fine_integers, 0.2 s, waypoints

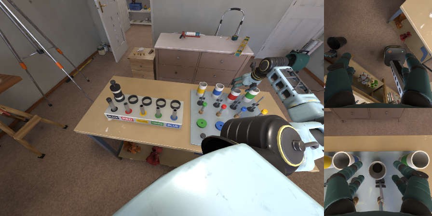R 252 -740 139, 29 -30 -91, -71 -71 0, 66, tips 19 -41 131, 19 41 131, -19 41 131, -19 -41 131. L 442 360 323, 0 0 -100, 0 -100 0, 112, tips 19 66 131, 19 -66 131, -19 -66 131, -19 66 131. Base. Head -35 52. Camera 113 -45 590, 50 -36 -79, -58 -81 0
25211,-74034,13941,26919,-11163,5916,6626,1857,-4130,13124,1857,4116,13136,-1857,4113,13136,-1857,-4113,13136,44230,36000,32336,-31414,5,39,11170,1856,6611,13104,1857,-6613,13101,-1857,-6612,13102,-1857,6613,13101,0,0,0,-6192,9062

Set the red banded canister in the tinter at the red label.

25217,-73909,12551,26928,-11157,5920,5699,1857,-3630,13124,1857,3616,13136,-1857,3613,13136,-1857,-3613,13136,44199,35993,32355,-31424,5,17,11170,1856,6611,13104,1857,-6613,13101,-1857,-6612,13102,-1857,6613,13101,1,1,0,-6188,9061
